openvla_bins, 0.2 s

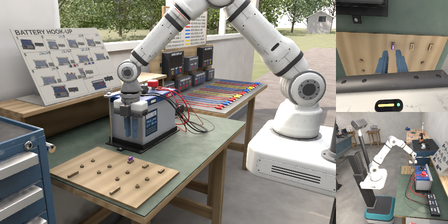R -129 77 1013, -1 95 30, 91 13 -39, 16. Base. Camera 487, 1 -96 -30

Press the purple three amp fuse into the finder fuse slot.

126 156 128 128 144 133 37 128 128 128
